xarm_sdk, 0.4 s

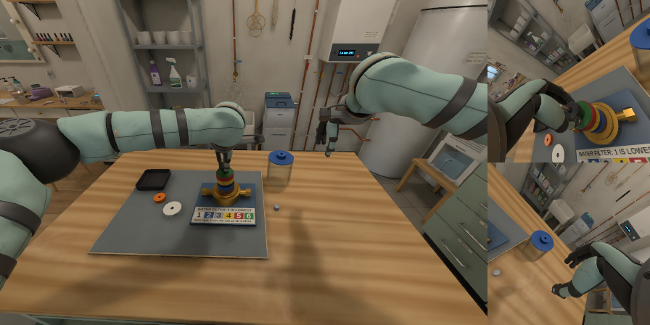R 570 -197 239, 0 0 -100, 100 0 0, 44, tips 12 11 104, 18 67 105, 3 68 105. L 598 70 152, -1 0 -100, -92 -38 1, 23, tips 11 -22 104, 18 -57 105, 3 -58 104. Base. Head 1 28. Camera 157 1 486, 81 2 -59, 2 -100 0
right.set_servo_cartesian([570.0, -197.2, 239.1, -180.0, -0.1, 90.2])
right.set_gripper_position(465)
right.move_thumb(12.4, 10.7, 104.5)
right.move_index(18.1, 67.1, 105.3)
right.move_middle(3.1, 67.5, 104.8)
left.set_servo_cartesian([597.8, 69.9, 152.1, 179.7, 0.0, -67.5])
left.set_gripper_position(244)
left.move_thumb(10.8, -21.8, 103.6)
left.move_index(17.8, -57.3, 104.8)
left.move_middle(3.5, -57.9, 104.1)
base.move(0.0, 0.0, 0.0)
head.move(1.4, 28.4)

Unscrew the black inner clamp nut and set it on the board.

right.set_servo_cartesian([570.1, -197.4, 239.1, -180.0, 0.0, 90.2])
right.set_gripper_position(468)
right.move_thumb(12.6, 11.3, 104.5)
right.move_index(18.1, 67.7, 105.3)
right.move_middle(3.2, 67.2, 104.8)
left.set_servo_cartesian([598.7, 70.8, 153.5, 180.5, 0.3, -18.1])
left.set_gripper_position(86)
left.move_thumb(16.2, -51.7, 90.7)
left.move_index(16.9, -36.3, 96.8)
left.move_middle(3.7, -48.7, 101.1)
base.move(-0.1, 0.0, 0.0)
